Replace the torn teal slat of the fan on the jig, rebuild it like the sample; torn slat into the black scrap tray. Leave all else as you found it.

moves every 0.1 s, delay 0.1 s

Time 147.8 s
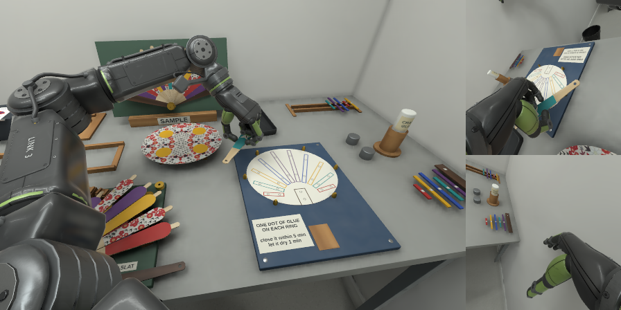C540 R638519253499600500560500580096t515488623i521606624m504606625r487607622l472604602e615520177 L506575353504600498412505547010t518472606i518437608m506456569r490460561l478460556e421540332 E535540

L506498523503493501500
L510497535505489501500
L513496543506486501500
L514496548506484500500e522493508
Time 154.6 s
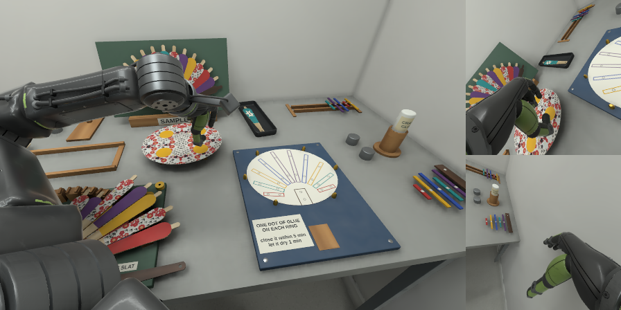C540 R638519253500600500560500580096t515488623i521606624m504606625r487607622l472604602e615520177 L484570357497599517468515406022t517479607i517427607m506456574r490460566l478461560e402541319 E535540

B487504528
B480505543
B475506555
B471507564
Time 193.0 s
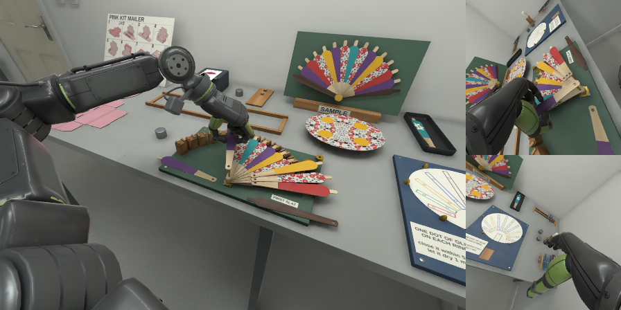C540 R638519253500600500560500580096t515488623i521606624m504606625r487607622l472604602e615520177 L500577355504599513401503512011t518472606i518437608m507456570r491459562l479460556e407540324 E535540

L501505501
L499504501
L499503499
L499503497
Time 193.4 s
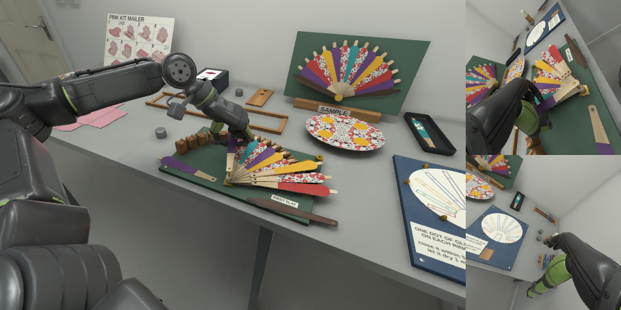C540 R638519253500600500560500580096t515488623i521606624m504606625r487607622l472604602e615520177 L500579355504599513401503512011t518472606i518437608m507456570r491459562l479460556e407541324 E535540

L499503499
L500503501
L500502501
L500501499
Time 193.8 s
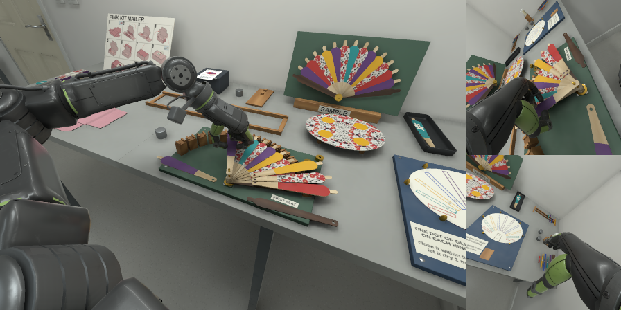C540 R638519253500600500560500580096t515488623i521606624m504606625r487607622l472604602e615520177 L500581356504599513401503512011t518472606i518437608m507456570r491459562l479460556e407541324 E535540

hold
hold
hold
L499504500497499500500
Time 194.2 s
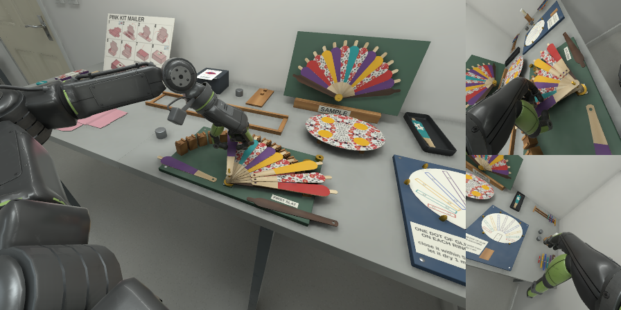C540 R638519253500600500560500580096t515488623i521606624m504606625r487607622l472604602e615520177 L500581355504599513401503512011t518472606i518437608m507456570r491459562l479460556e407541324 E535540

L499509501493499500500
L501508501493501500500
L502503500496503500500
L500501499498500500500
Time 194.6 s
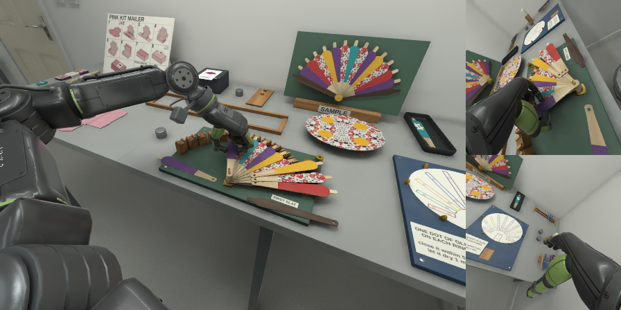C540 R638519253500600500560500580096t515488623i521606624m504606625r487607622l472604602e615520177 L500584355504600505401503512011t518472606i518437608m507456570r491459562l479460556e409541325 E535540

L498500499498497500500
L499500500498499500500
L502500500499503500500
L501501500499501500500
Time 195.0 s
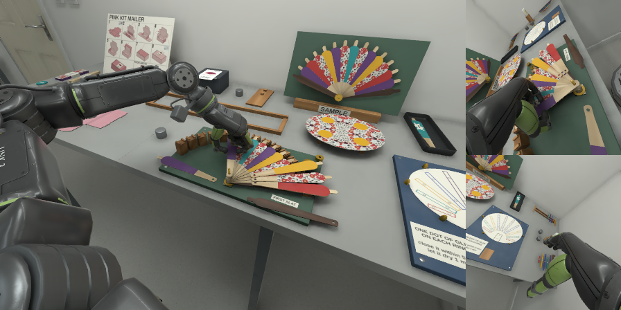C540 R638519253500600500560500580096t515488623i521606624m504606625r487607622l472604602e615520177 L500585355504600502401504512011t517472606i518437608m507456570r491459562l479460556e409541325 E535540

L498502500499498501500
L498502499501498500500
L500501499503500500500t500499500
L500500499503501500500t500499500i500501500
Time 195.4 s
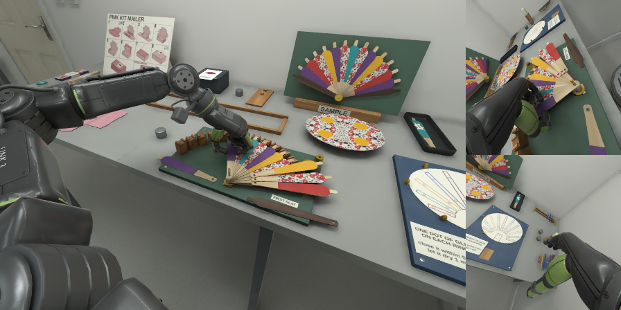C540 R638519253500600500560500580096t515488623i521606624m504606625r487607622l472604602e615520177 L500586355503600503401503511011t517472606i518437608m507456570r491459562l479460556e409542325 E535540

Lt500501500i500499500
Lt500504500i500496500
Lt499506500i499494500
Lt500506500i499490500m500500502r500500502l500500502
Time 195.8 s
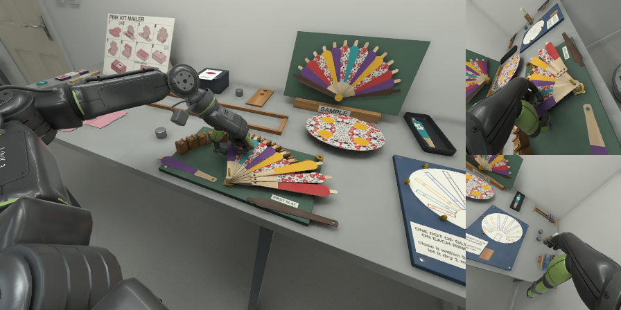C540 R638519253500600500560500580096t515488623i521606624m504606625r487607622l472604602e615520177 L500586355504600505401503511014t517474607i518435607m507456570r491459562l479460556e408542325 E535540

Lt500503500i499491500m500500503
Li499492500m500500504
Lr500500502l500500502
hold
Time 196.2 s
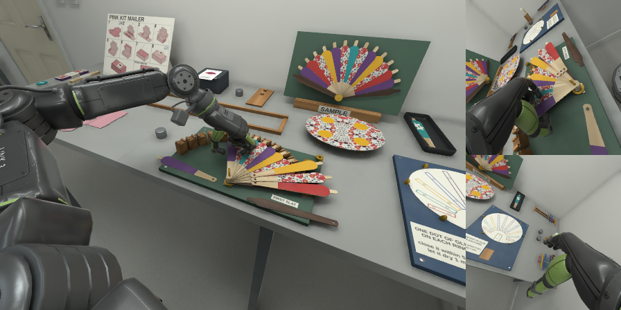C540 R638519253500600500560500580096t515488623i521606624m504606625r487607622l472604602e615520177 L500586355503600505401503511023t517479607i516425607m507456574r491460564l478460558e408542325 E535540

Lr499500502
Li500500501l500501501
Li500501501
L500498500i500502501
L500491500l501500500
L503482499500503500500i500503500e504492502
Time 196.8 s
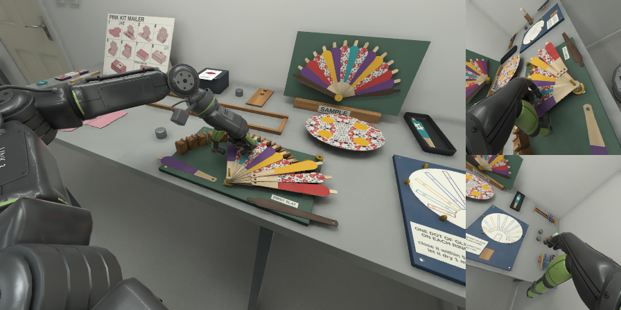C540 R638519253500600500560500580096t515488623i521606624m504606625r487607622l472604602e615520177 L500585355503600505401503511023t517479607i516426608m507456574r490460566l478461560e409541325 E535540

L514481494500515501500e517484510
L526485489499528502500e535480520
L535492486499537502500
L539497485498541502500
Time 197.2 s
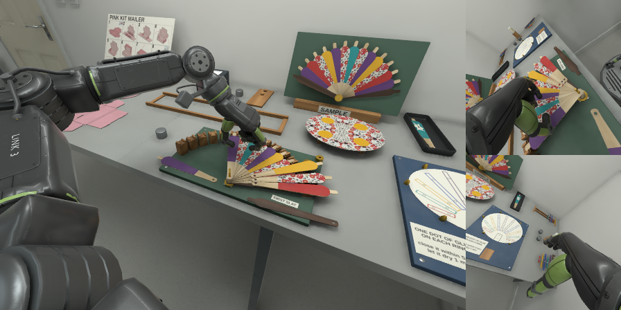C540 R638519253500600500560500580096t515488623i521606624m504606625r487607622l472604602e615520177 L510579351503600503412501547021t517478607i517428608m507456574r490460566l479461560e422535332 E535540

L539499485498541501500
L539500484498541500500e566495517
L537501484498540500500e568497511
L533503486499537500500e565502506
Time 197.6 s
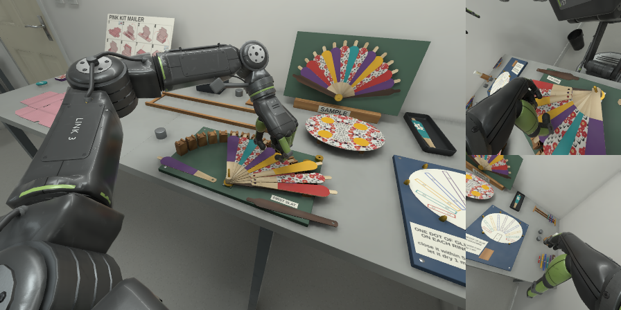C540 R638519253500600500560501580096t515488623i521606624m504606625r487607622l472604602e615520177 L525579345502600499449502586021t517478607i517428608m507456574r490460566l479461560e443533338 E535540

L522508490499526500500e546505502
L511512495500513500500
L503510498500505500500
L500505499
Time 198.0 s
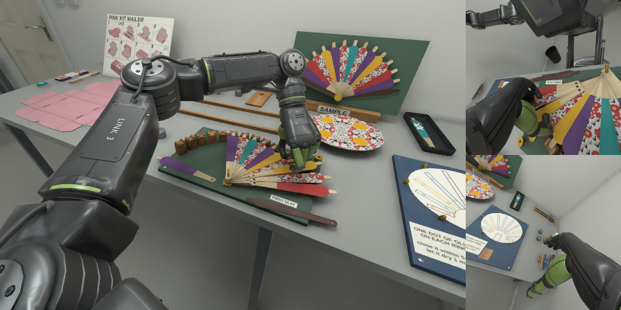C540 R638520253499600500560501580096t515488623i521606624m504606625r487607622l472604602e614520177 L533583341500600497480503598021t517478607i517428608m507456574r490460566l479461560e463534340 E535540

hold
hold
hold
L498506500500499499500
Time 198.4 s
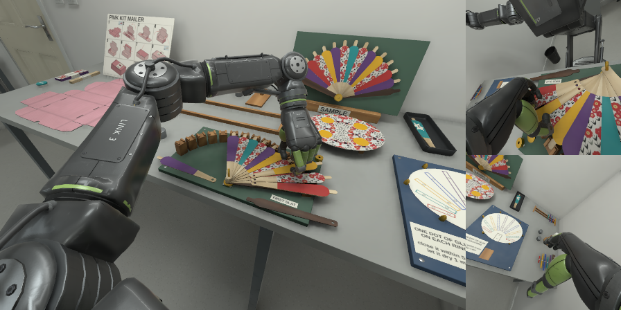C540 R638519253499600500560500580096t515488623i521606624m504606625r487607622l472604602e614520177 L533584341500600497480503598021t517478607i517428608m507456574r490460566l479461560e464535340 E535540

L497512500501498499500
L497512500501498500500
L498508500500499500500
hold
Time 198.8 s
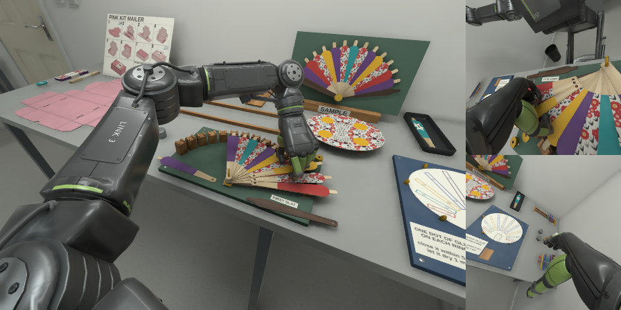C540 R638519253499600500560500580096t515488623i521606624m504606625r487607622l472604602e615520177 L533588341501600497478503598021t517478607i517428608m507456574r490460566l479461560e463537340 E535540

L499501500
Lt500496500i501505500
hold
Lt500496500
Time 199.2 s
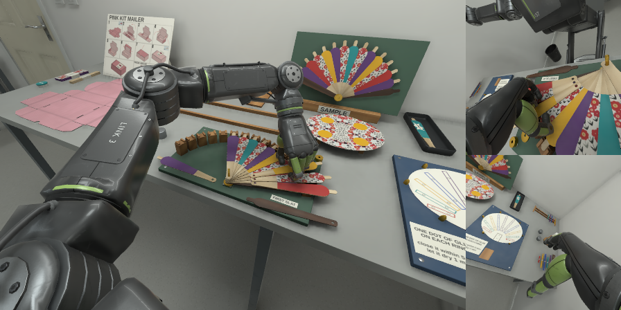C540 R638519253499600500560500580096t515488623i521606624m504606625r487607622l472604602e615520177 L533588341501600497478503597017t517476606i517432607m507456574r490460566l479461560e463537340 E535540

Lt500497500i500505500
Li500504500
Lt500498500i500504500
Lt501497500i501504500
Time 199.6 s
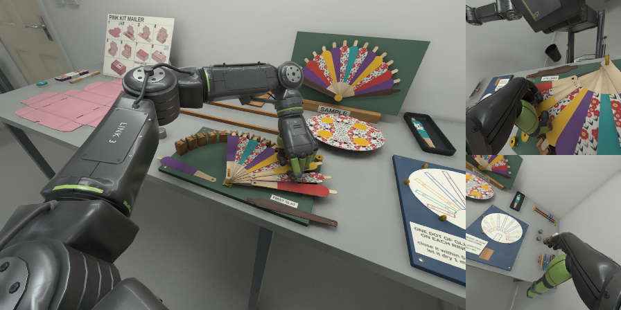C540 R638519253499600500560500580096t515488623i521606624m504606625r487607622l472604602e614520177 L533589341501600497478503597012t517473606i518436607m507456574r490460566l479461560e463537340 E535540

Lt500501500i500500501
Lt500499500i500501500m500500499r500500499l500500499
Lm500500498r500500497l500500498
Lt500498500i500502500m500500497l500500497
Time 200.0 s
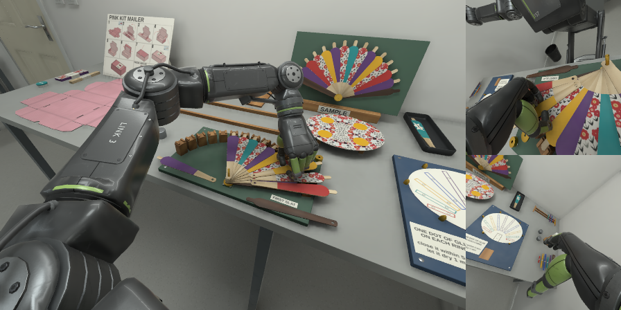C540 R638519253499600500560500580096t515488623i521606624m504606625r487607622l472604602e614520177 L533588341501600497478503598011t517472606i518437607m507456573r490460565l479461559e463537340 E535540

Lm500500497r500500497
hold
hold
L499497499
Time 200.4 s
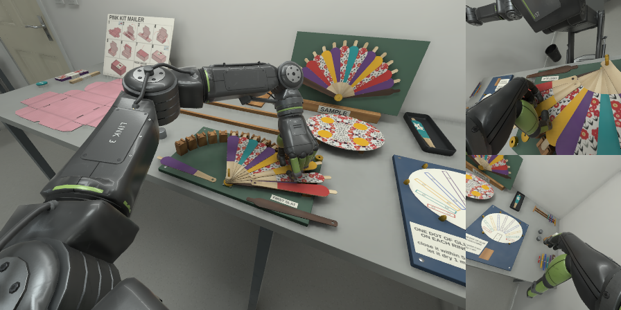C540 R638519253499600500560500580096t515488623i521606624m504606625r487607622l472604602e614520177 L533588341501600497478503598010t517472607i518437608m507456570r490460562l478461557e463537340 E535540

L499494499
L499489500
L499486500i501503498m500500499r500499499l500499499
L499485499e501491498
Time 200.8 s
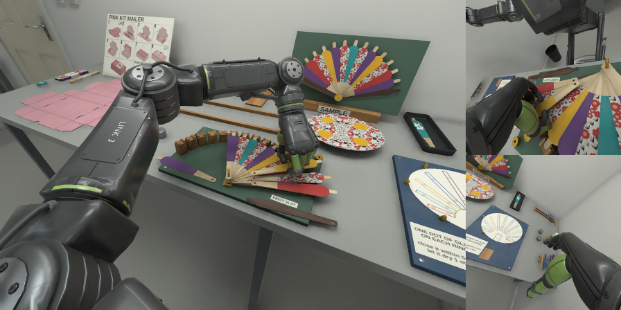C540 R638519253499600500560501580096t515488623i521606624m504606625r487607622l472604602e614520177 L533585341501600497478503597010t517472607i518437608m507456570r490460562l478461557e463537340 E535540

L499486499
L499491500
hold
hold
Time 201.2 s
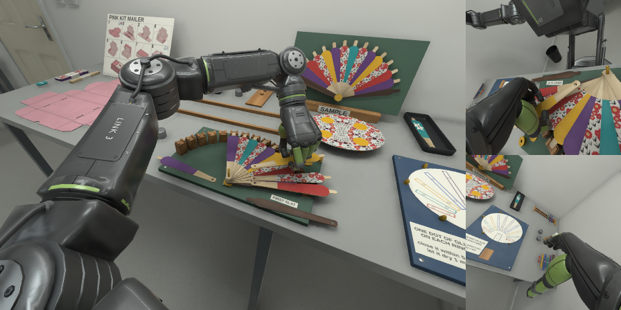C540 R638519253499600500560500580096t515488623i521606624m504606625r487607622l472604602e614520177 L533581341501600497478503598010t518472607i518437608m507456569r490459561l478460556e463534340 E535540

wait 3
L498500500
hold
L498499500
hold
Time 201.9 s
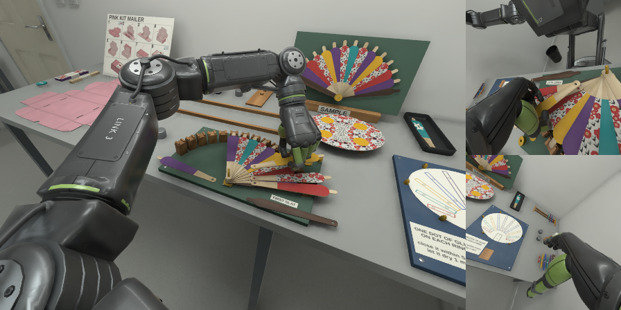C540 R638519253499600500560500580096t515488623i521606624m504606625r487607622l472604602e614520177 L533581341501600497478503598010t518472607i518437608m507456569r490459561l478460556e463534340 E535540

hold
L493492501501494500500
L486485504502486500500
L477483507502477500500
L470486510503469500500e448491493
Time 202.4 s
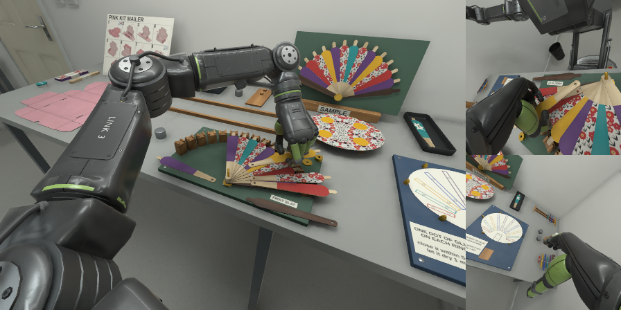C540 R638519253499600500560501580096t515488623i521606624m504606625r487607622l472604602e614520177 L529577343501600499464501593010t517472607i518437608m507456569r490459561l478460556e452532339 E535540

L465491512504464499500e439494488
L463495512504461498500e436500483
L462498512504460498500e438506479
L463500512504460497500e443511476
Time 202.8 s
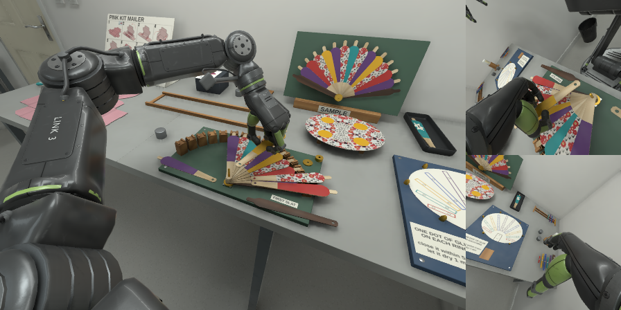C540 R638519253499600500560500580096t515488623i521606624m504606625r487607622l472604602e615520177 L516574348501600505425498566010t518472607i518437608m507456569r490459561l478460556e432530335 E535540

L465500512504461496500
L467499510504464496500
L473499508503472497500
L481499506502480498500
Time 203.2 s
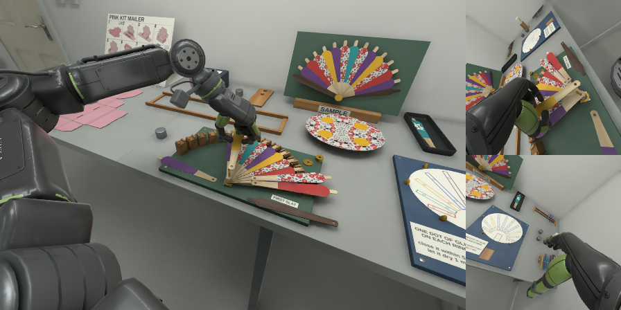C540 R638519253499600500560500580096t515488623i521606624m504606625r487607622l472604602e615520177 L500574354502599513400501508010t518472607i518437608m507456569r490459561l478460556e407539323 E535540

L490500504501488499500
L496500501500495499500
L499499500500499500500
L499499500
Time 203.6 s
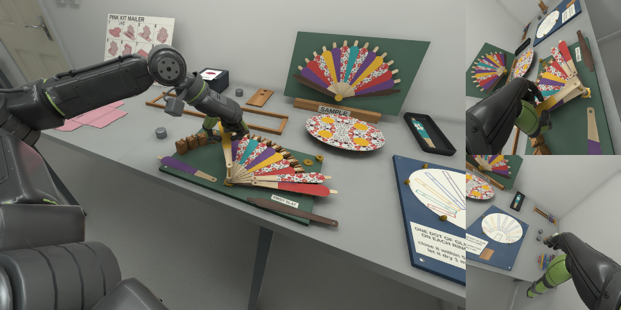C540 R638519253500600500560500580096t515488623i521606624m504606625r487607622l472604602e615520177 L496575356502599514400503493010t518472607i518437608m507456569r490459561l478460556e403541321 E535540

hold
hold
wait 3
L501499499
hold
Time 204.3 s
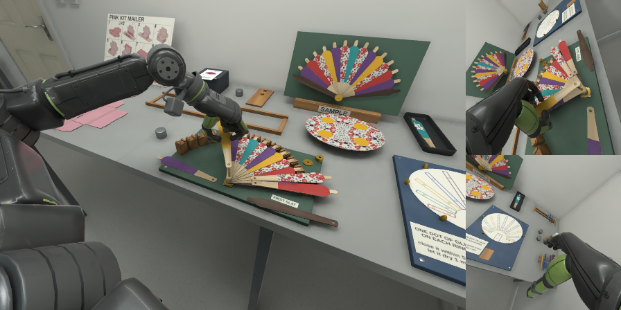C540 R638519253500600500560500580096t515488623i521606624m504606625r487607622l472604602e615520177 L496575356502599514400503493010t518472607i518437608m507456569r490459561l478460556e404541321 E535540

hold
L500499500
hold
L500500500
L499503500
L498506499499499500500
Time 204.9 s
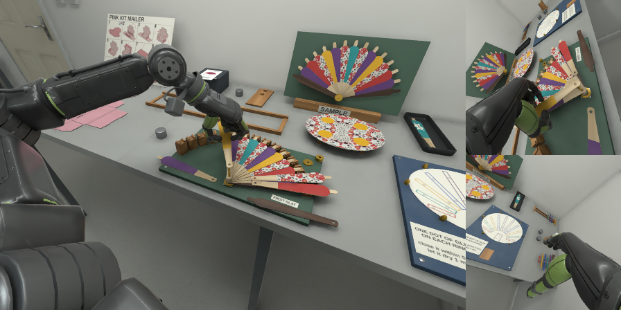C540 R638519253500600500560500580096t515488623i521606624m504606625r487607622l472604602e615520177 L496575356502599514400503493010t518472607i518437608m507456569r490459561l478460556e404541321 E535540

L499507500
L502507500500500500500
L502505501
L500503501
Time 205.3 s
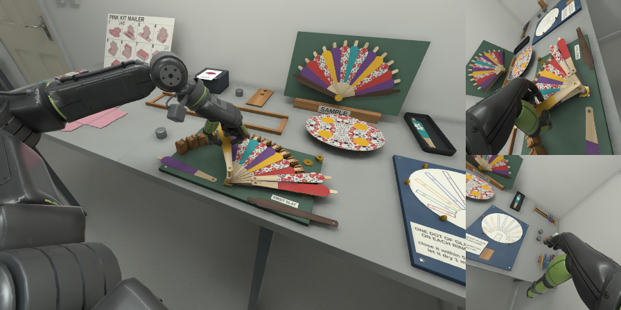C540 R638519253500600500560500580096t515488623i521606624m504606625r487607622l472604602e615520177 L496578356502599513400503493010t517472607i518437608m507456569r490459561l478460556e404542321 E535540

L499503499
L499503497
L499503499t499499499i500502500
L500503501
